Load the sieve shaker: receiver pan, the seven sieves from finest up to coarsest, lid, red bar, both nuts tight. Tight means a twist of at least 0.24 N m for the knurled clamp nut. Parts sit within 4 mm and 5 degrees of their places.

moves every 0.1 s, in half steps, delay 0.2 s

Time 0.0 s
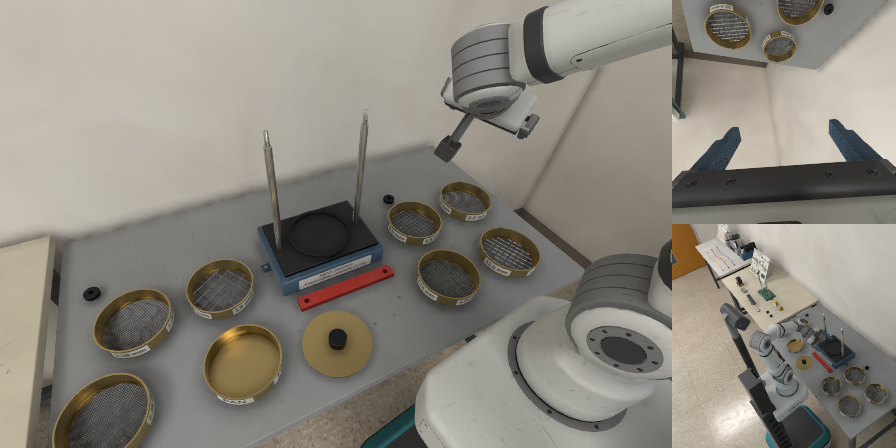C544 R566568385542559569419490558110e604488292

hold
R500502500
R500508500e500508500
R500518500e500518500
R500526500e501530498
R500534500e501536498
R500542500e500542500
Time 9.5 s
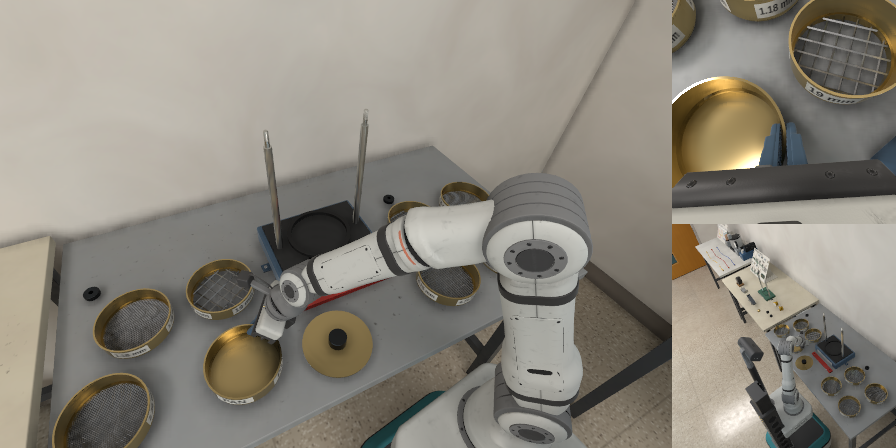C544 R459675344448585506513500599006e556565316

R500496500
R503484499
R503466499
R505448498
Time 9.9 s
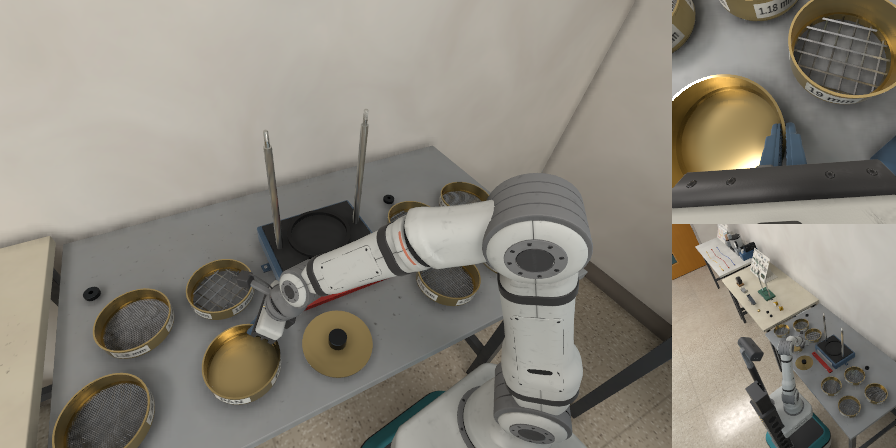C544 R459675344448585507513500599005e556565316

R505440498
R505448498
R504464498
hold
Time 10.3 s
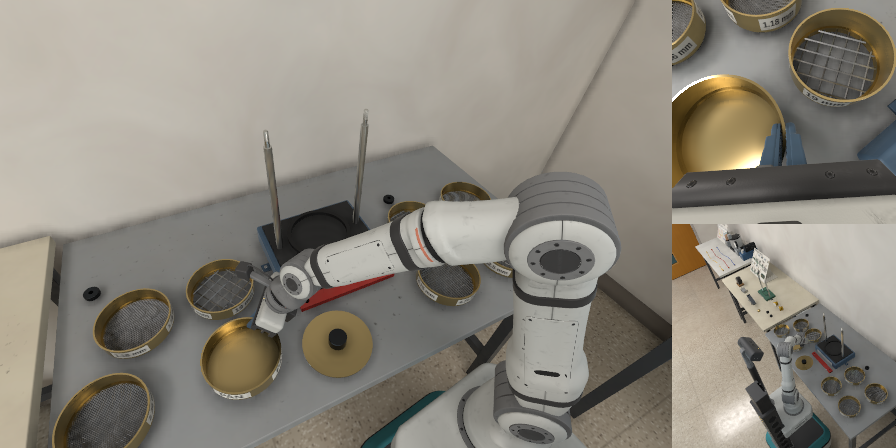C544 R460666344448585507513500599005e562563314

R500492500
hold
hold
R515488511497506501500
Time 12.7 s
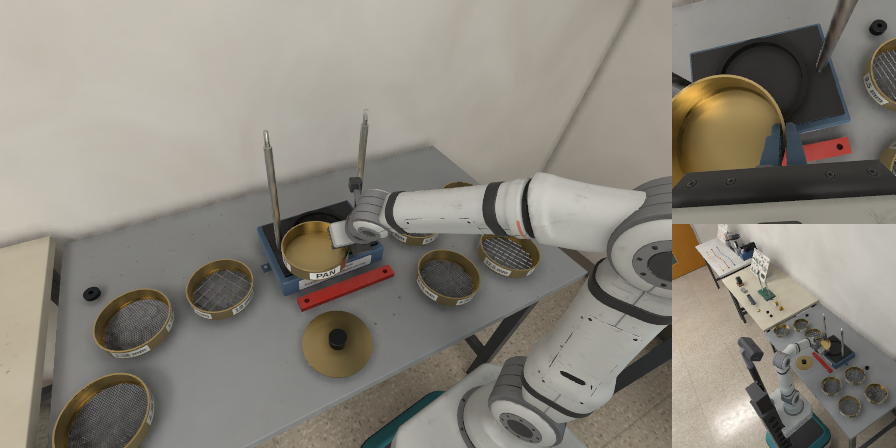C544 R511650389484585550596501529005e585558308

R496508571499528502500
R488512558499518502500
R486514538
R492508518
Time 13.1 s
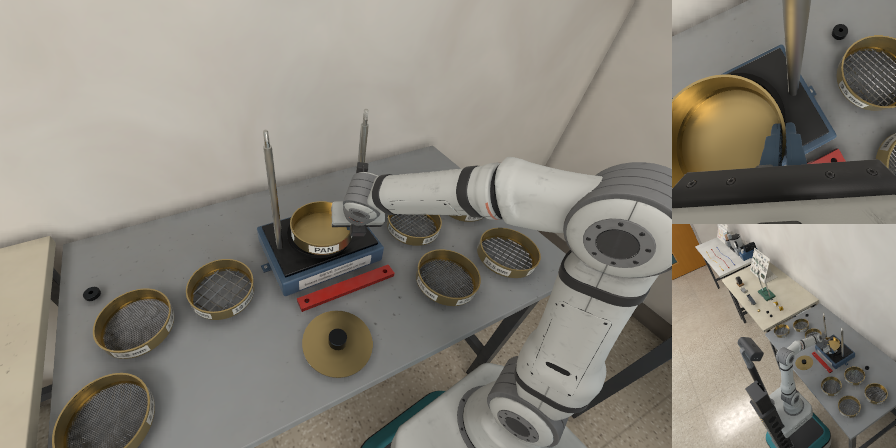C544 R514651404499586551600501502005e575560319

R496502507
hold
R499498497502500501500
hold
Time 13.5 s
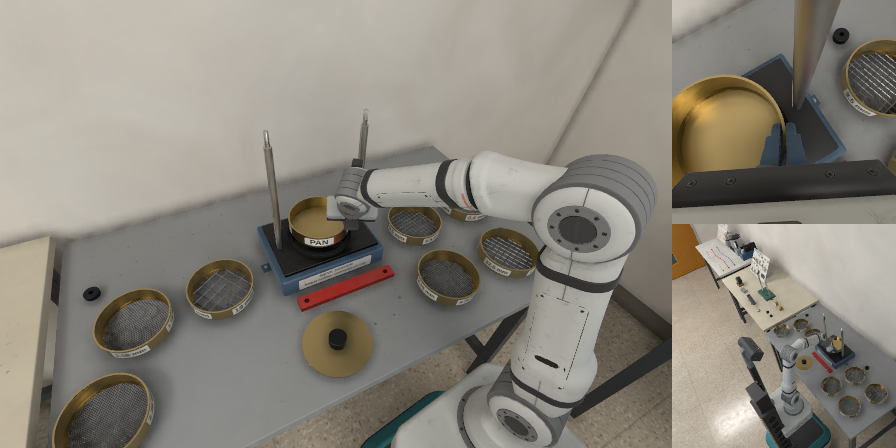C544 R512653408499586552600501501005e573561321

hold
R501510498501500503500
R501522498
R501524498
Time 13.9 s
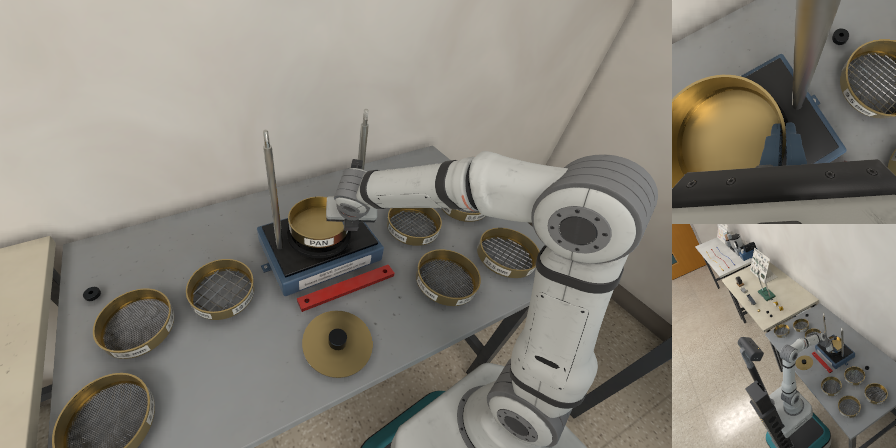C544 R512653408499585552600501501005e573561321

R501516498
R501510498
R500510500500500500525
hold
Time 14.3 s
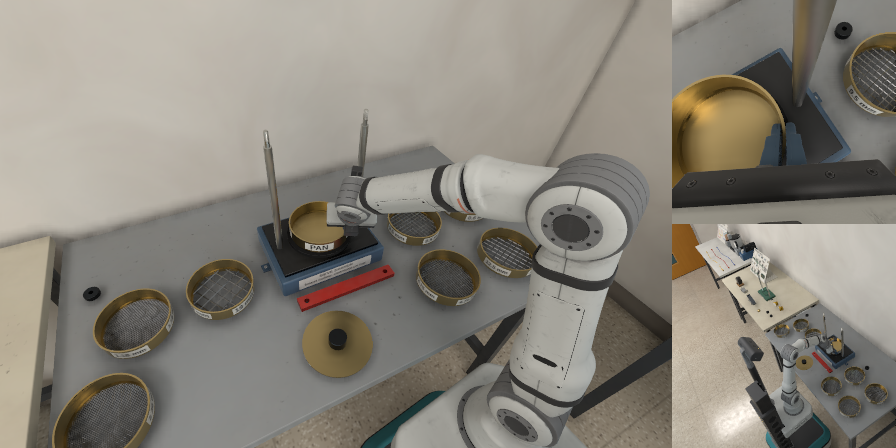C544 R512657408499585553600501501005e571561322

hold
hold
hold
hold
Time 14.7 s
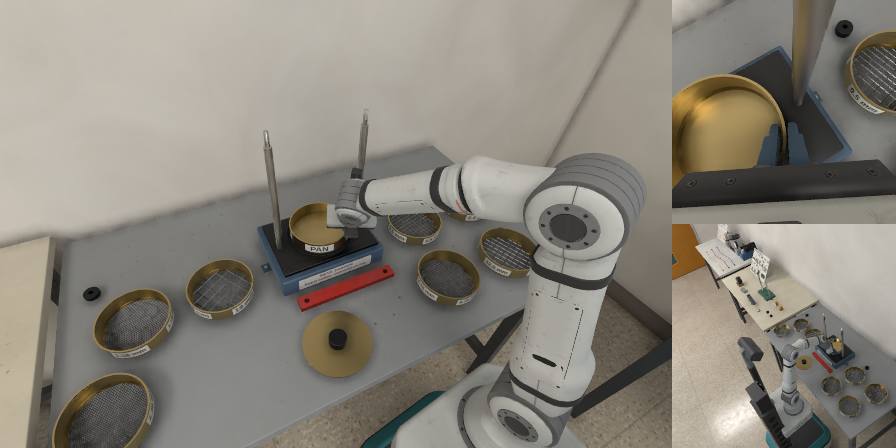C544 R512658408499585553600501501014e571561322

hold
hold
R499478493
R504458489
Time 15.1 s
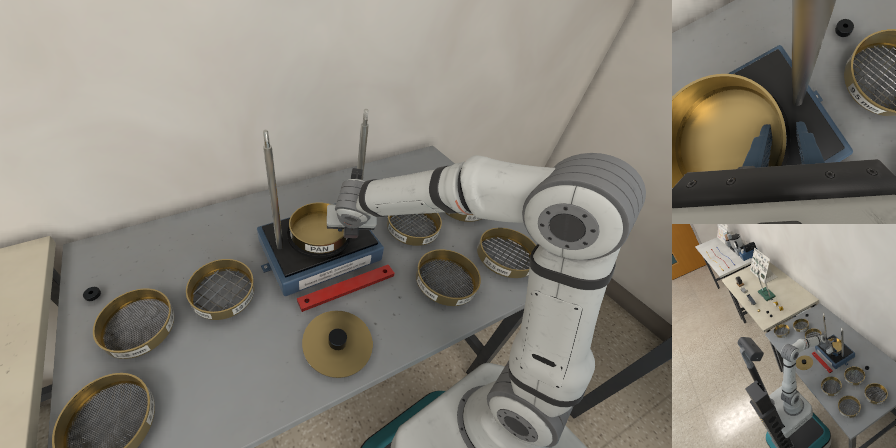C544 R512659408499585553600501500030e571562322

R526442491
R553442505
R581458519500502500500
R601480532502504501500
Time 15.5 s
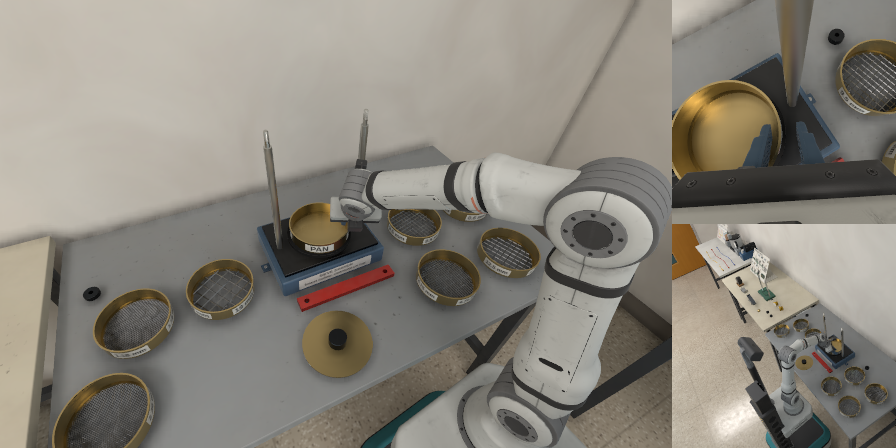C544 R516650406499585553600501501030e575560319

R609500539503506499500
R613510541501506498500
R611514540501504498500
R612516542501506498500
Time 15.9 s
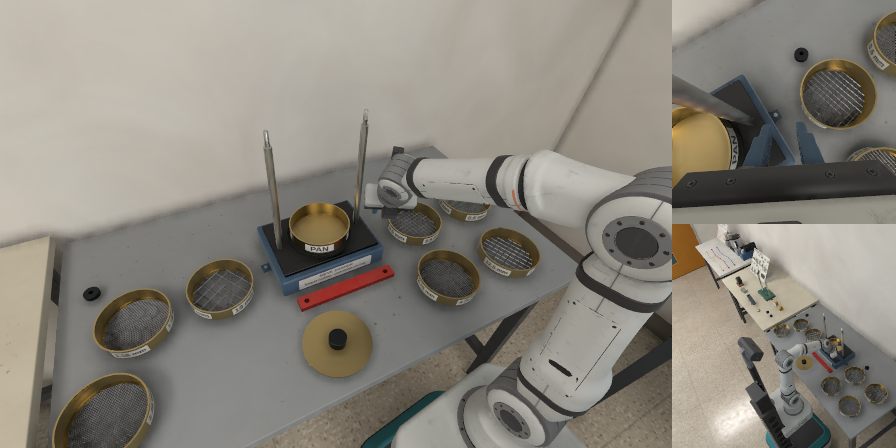C544 R536647413500585553600501498030e584558313

R610516542503506499500
R609518543503506499500
R610518542501506498500
R612518543
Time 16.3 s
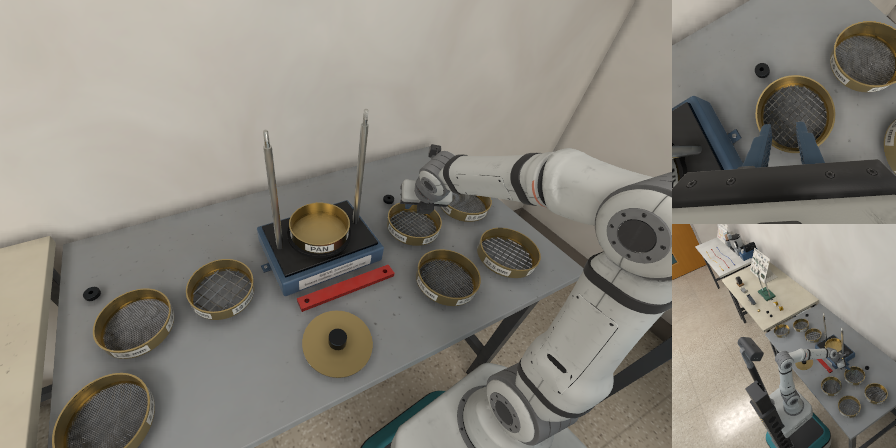C544 R559650421502584554600501495030e587558313

R611518544501504498500
R611520544503506499500
R609522543503506499500
R609522543501506498500
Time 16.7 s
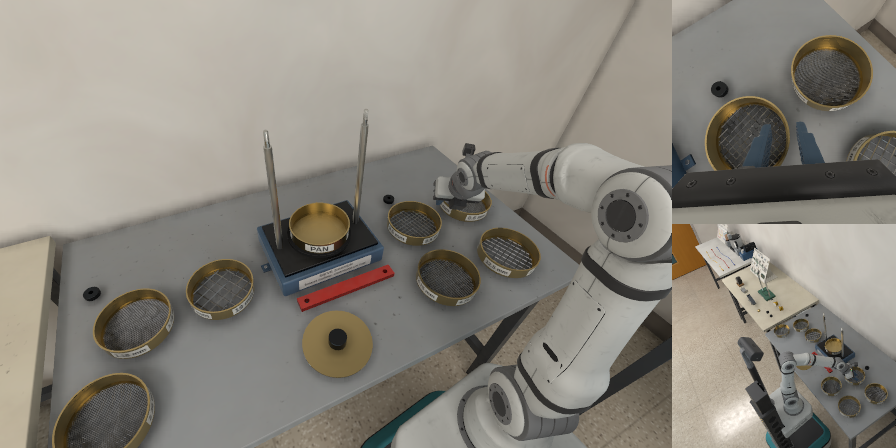C544 R582654430504584554600501492030e588559317

R609522543
R608524545501504498500
R604524543
R593524539501502498500
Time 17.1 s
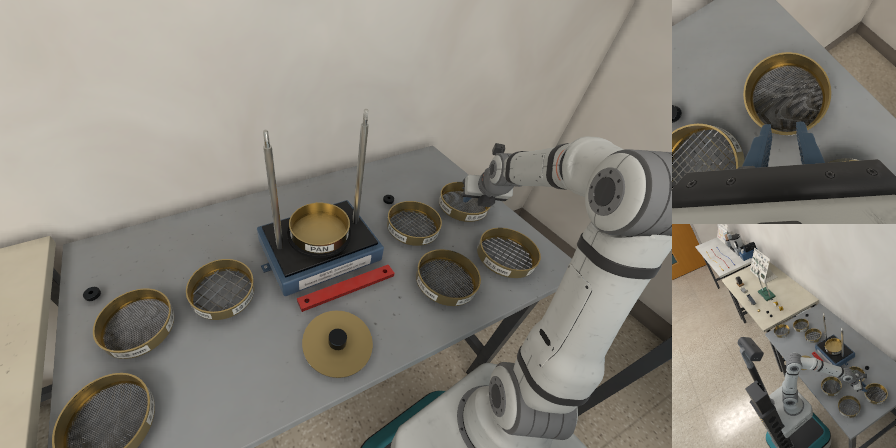C544 R604658439506583555599501489030e592561327

R569520532501502498500
R542518524
R519510511
hold
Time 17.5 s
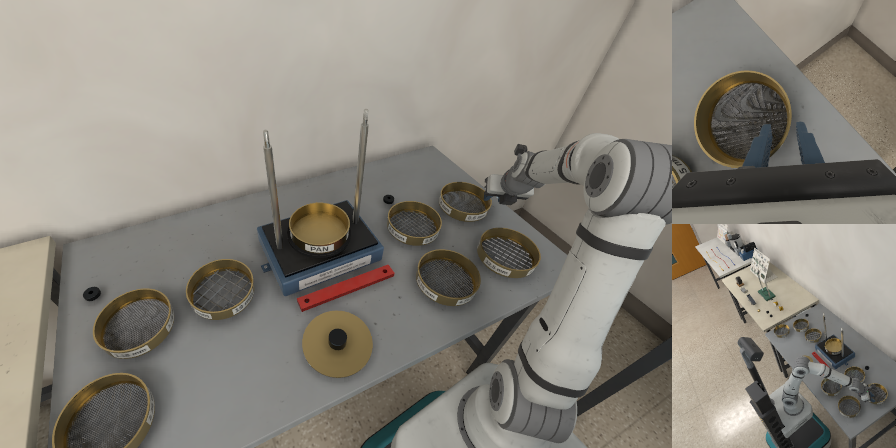C544 R621663447507583555599500487030e598564338

hold
hold
R500514512
R503530523
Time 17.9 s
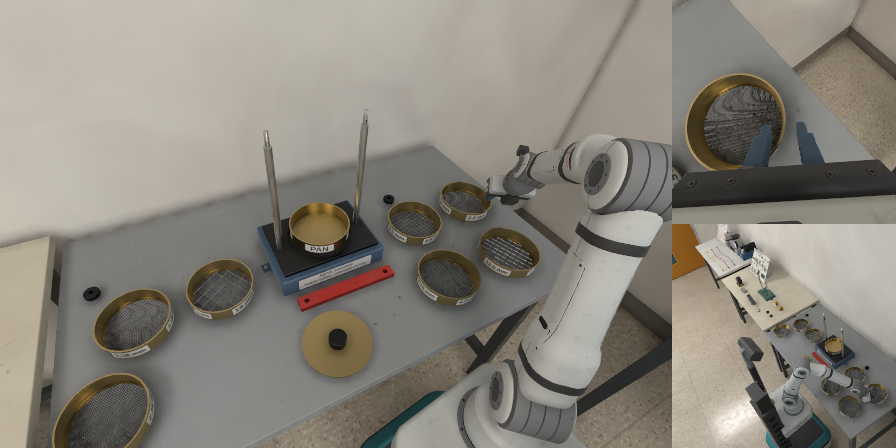C544 R623664447507583555599500487030e599565340

R504544530
R504544530
R503536527
R503526520
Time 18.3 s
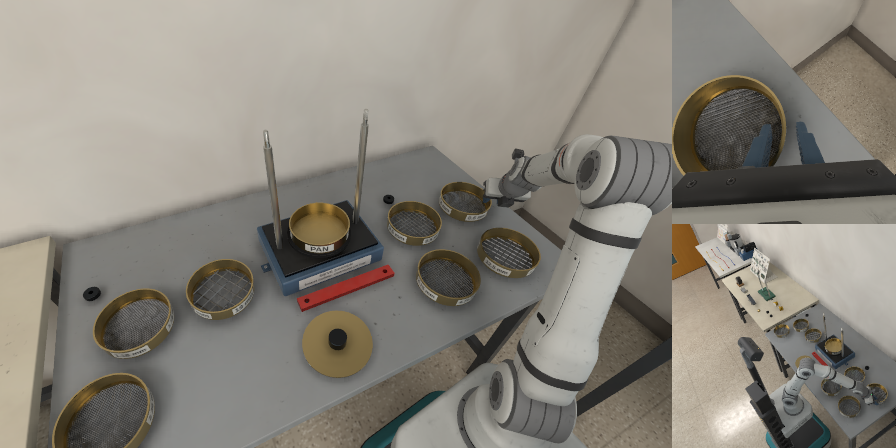C544 R623670452507583555599500487030e601567345

R502514508
R501504503
hold
R500498500500500500470
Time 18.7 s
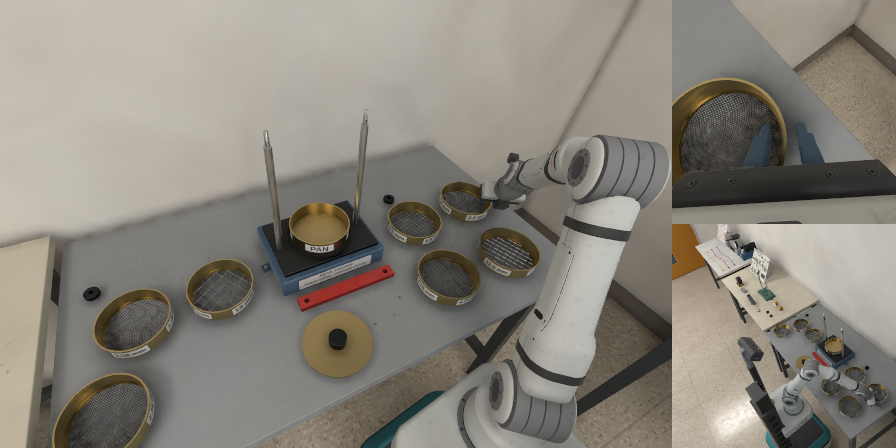C544 R624675455507583555599500487030e602570351

hold
hold
hold
hold
hold
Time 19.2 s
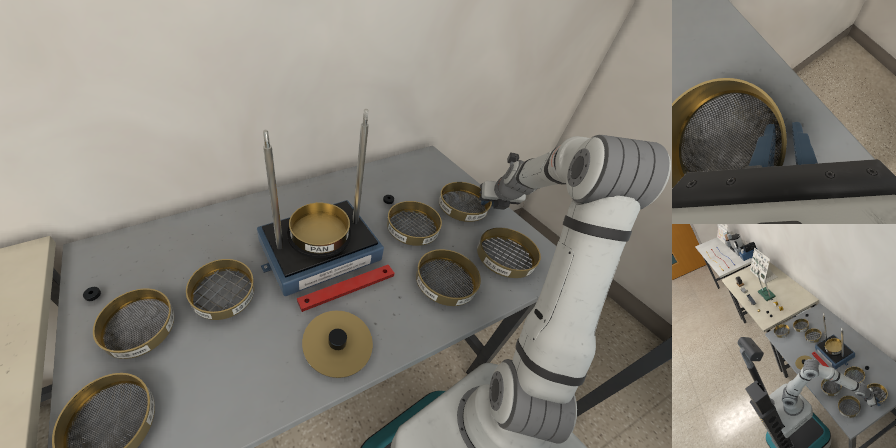C544 R624675455507583555599500487016e602570351

hold
hold
R500498500
R499484497
R500466496
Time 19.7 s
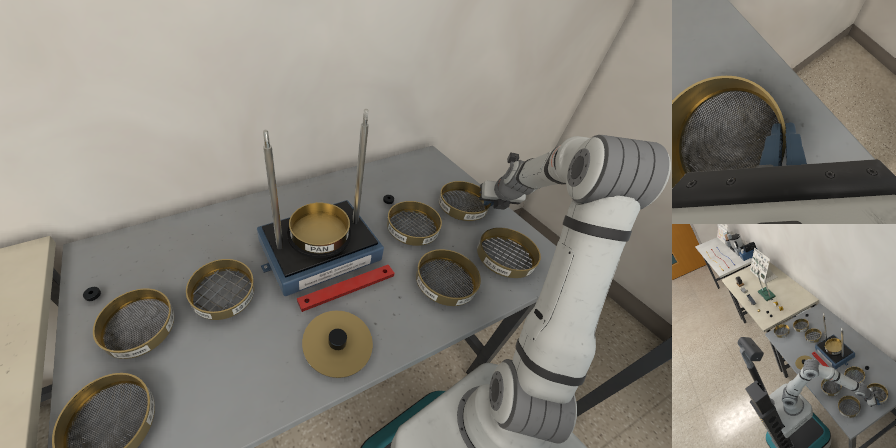C544 R624675455507583555599500487005e602570351

R498448495
R498442495
R498450495
R500466496
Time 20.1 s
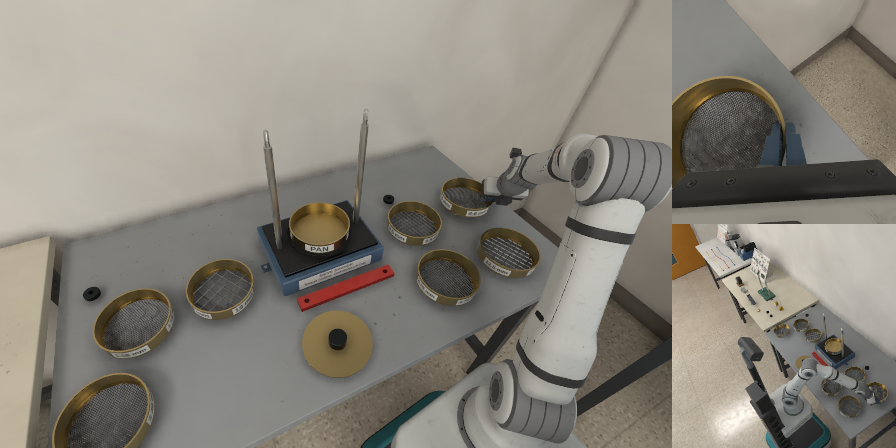C544 R624669455508583555599499487005e601569348

hold
R500494500
hold
hold
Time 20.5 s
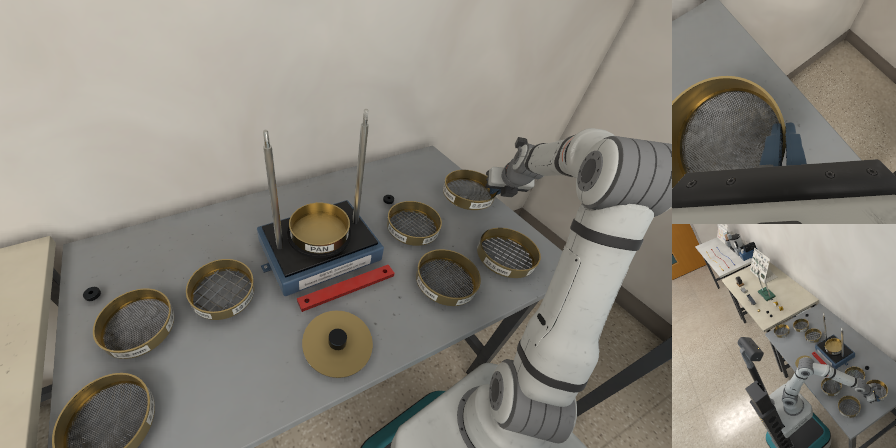C544 R624662454508583555599499487005e600567344

R483490486501500503500
R465480469
R442472449502498501500
R426472435
R416474429501496503500
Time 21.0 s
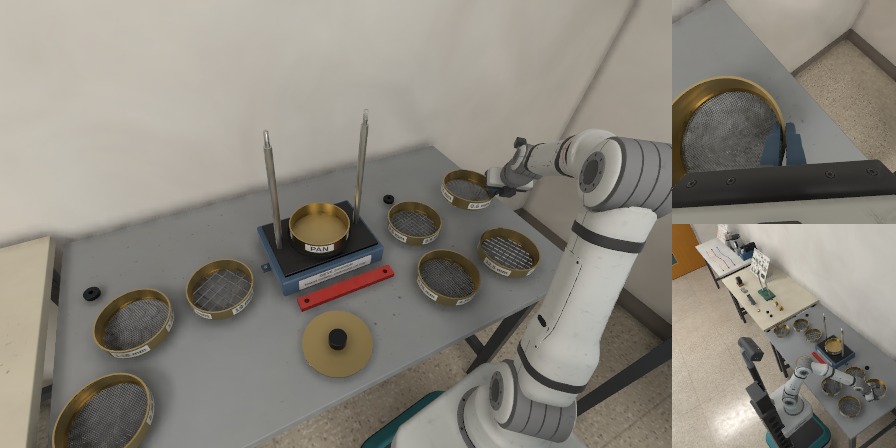C544 R620660451507583555599500487005e599565340

R415474427
R415476427499496502500
R413474426499496502500
R415474427499496502500
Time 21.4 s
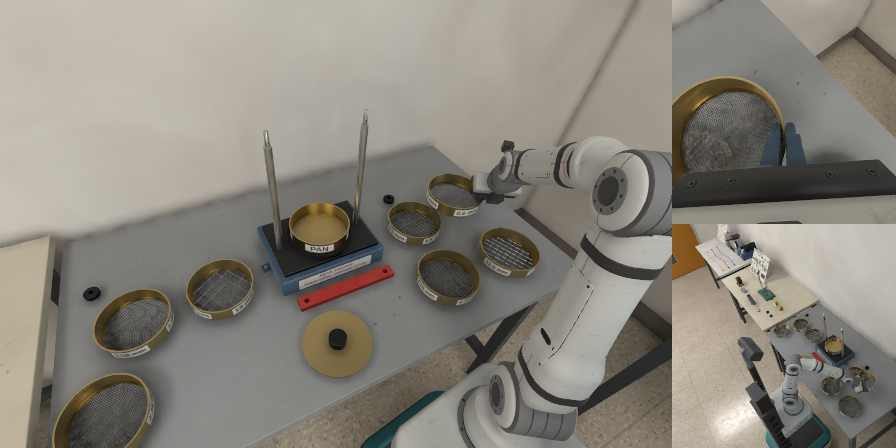C544 R604655437506583556599500489005e593560325

R415476427499496502500
R412478427499496502500
R411478426499496502500
R410478428499496502500
